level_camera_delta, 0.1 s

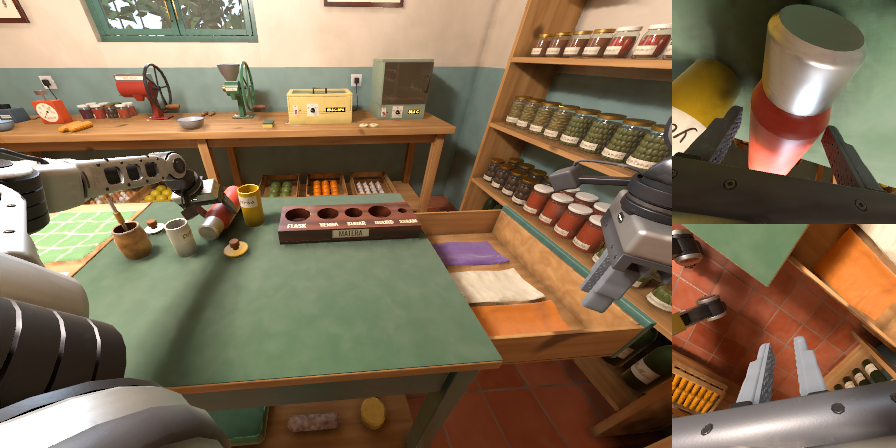R 335 255 214, 2 100 -1, 59 0 80, 22. L -347 387 629, 14 86 48, -99 16 1, 82. Base. Head 35 34. Camera 1236, 0 57 82, 100 0 0

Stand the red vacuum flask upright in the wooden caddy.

R500500500 L502512507
